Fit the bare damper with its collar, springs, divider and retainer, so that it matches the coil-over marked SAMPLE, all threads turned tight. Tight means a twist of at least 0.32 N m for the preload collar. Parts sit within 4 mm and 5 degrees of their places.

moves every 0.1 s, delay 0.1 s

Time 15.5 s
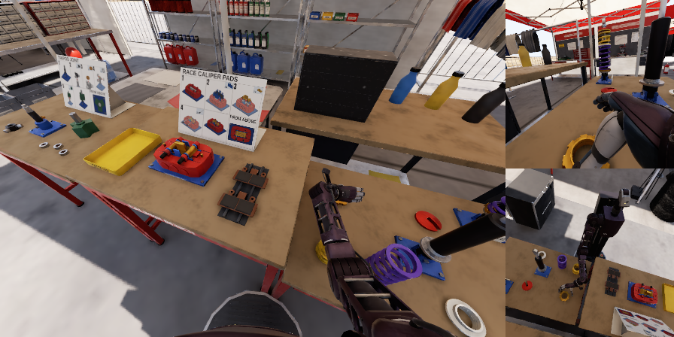C548 R590648362532567567594483472080t513479598i518599598m503600599r489600596l476598578e556619272 E501548

E430500
hold
hold
hold
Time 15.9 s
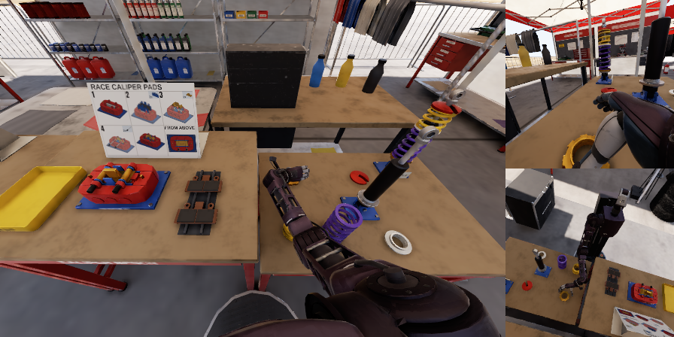C548 R547648383511567574599483501080t513479598i518599598m503600599r489600596l476598578e540619286 E483548

hold
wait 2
R499501500
R499508502500501500500
R499517505500502500500
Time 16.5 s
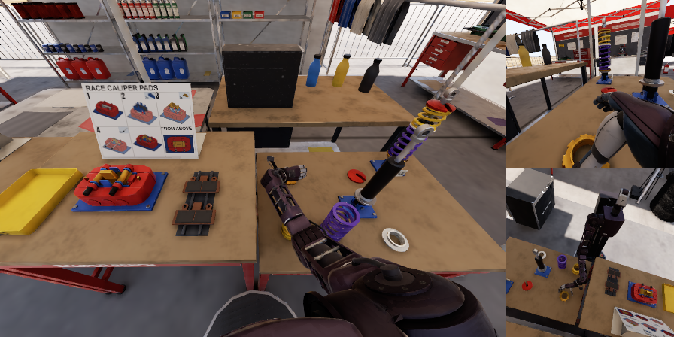C548 R545649383510567574599483502080t513479598i518599598m503600599r489600596l476598578e540619287 E483548

R499526507500503500500
R499530508500503500500
R499527507
R499521504
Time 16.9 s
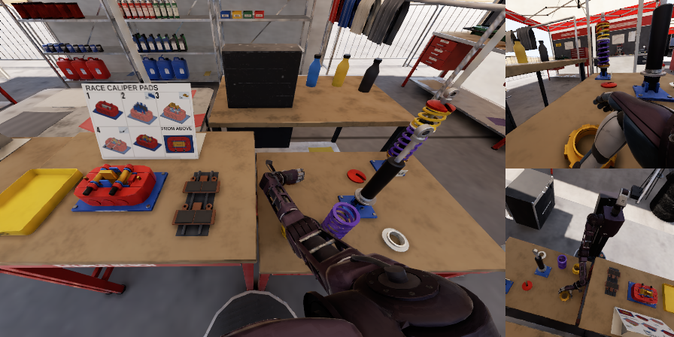C548 R545658386513567573599483498080t513479598i518599598m503600599r489600596l476598578e535615292 E483548

R500511501
R500503500
R500500499
hold
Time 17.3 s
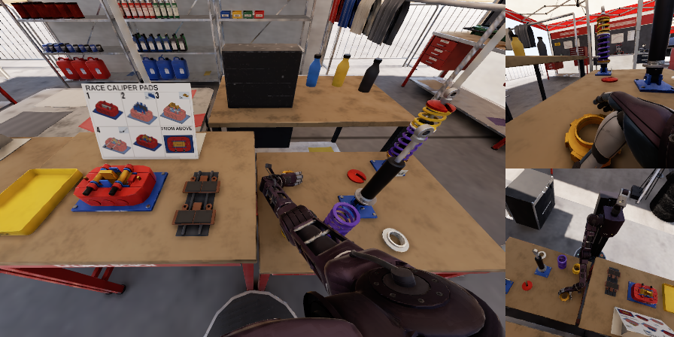C548 R546664387513567573599483498080t513479598i518599598m503600599r489600596l476598578e532611297 E483548

hold
Rt501500501i503506497m500497504r500492504l498496503
Rt501508505i503508496r499488504l497496504
Rt499512506i502507496m500498503r498488504l497490507
Rt498516505i501505497m500503501r498488503l496490507
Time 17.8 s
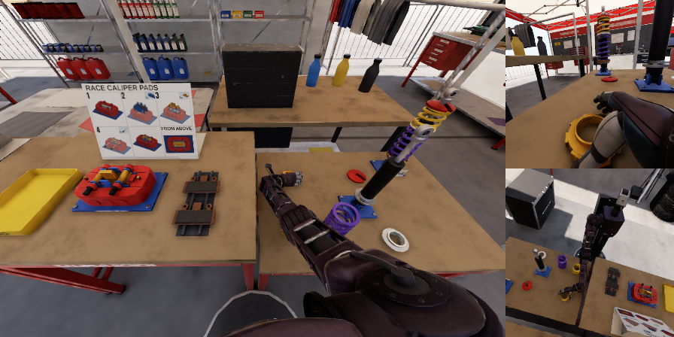C548 R545664387513567573599483498080t513480599i520604595m503598602r489594599l474595580e532611297 E483548

Rt498525505i500504497m500504500r501497503l496489506
Rt498527503m500505499r502490502l499489505
Rt495532502i500503498r502487502l501490504
Rt493528500l502490504
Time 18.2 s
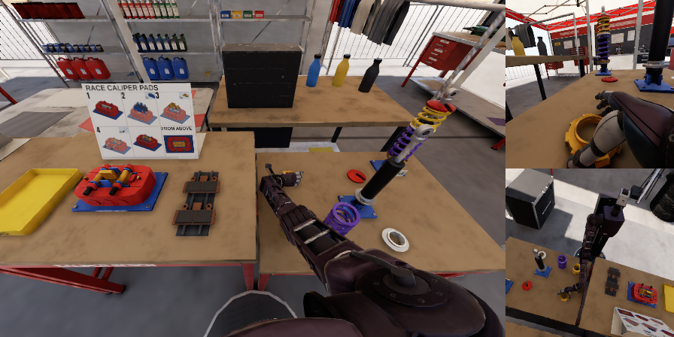C548 R546664387513567573599483498080t512497605i520610592m503601603r488593600l470583588e532611297 E483548

Rt491526500m500501500l501489503
Rt490526499r503483503
Rt488527499
Rt487528498l501491503
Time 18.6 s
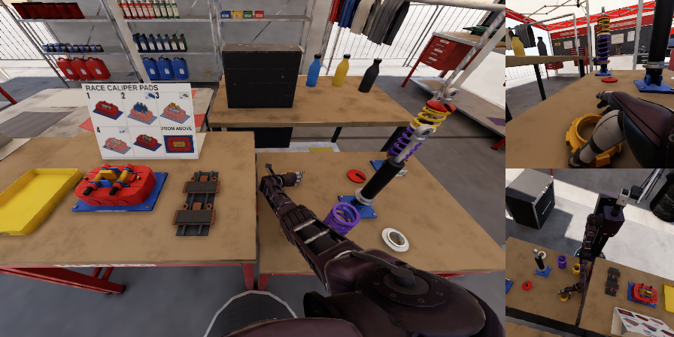C548 R546664387513567573598483498080t511498605i521612591m503604602r487593599l471581589e532611298 E483548

hold
R499497499
R499490499
R500484499
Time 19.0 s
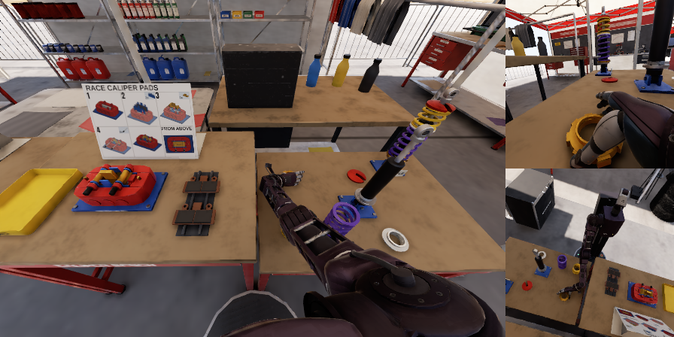C548 R545664387513567573599483498080t508498604i521612591m503604602r487593599l469581589e532611297 E483548

R500480499
R500484498
R499491499
hold
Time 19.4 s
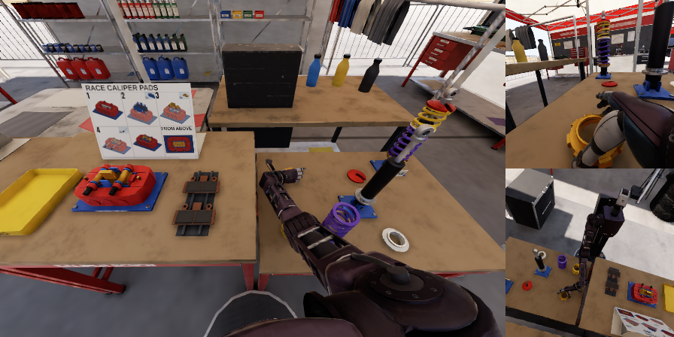C548 R545657387513567573599483498080t506497604i521612591m503604602r487593599l469581588e534614293 E483548

hold
hold
hold
R499492499
R498484498500498500500
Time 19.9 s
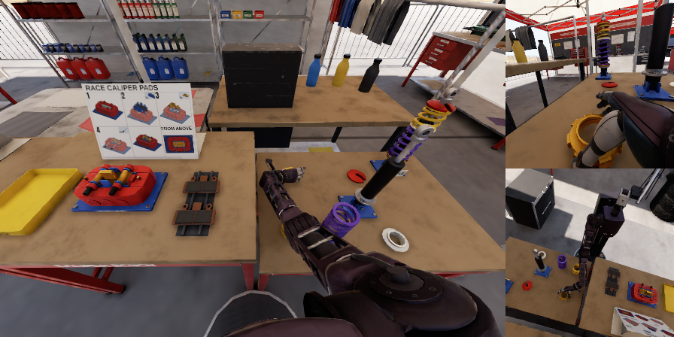C548 R545657387513567573599483498080t506496604i521612591m503604602r487593599l468581588e534614293 E483548

R495476495500495500500
R491472492500491500500
R487469490500486500500
R484468488500483500500e521511480
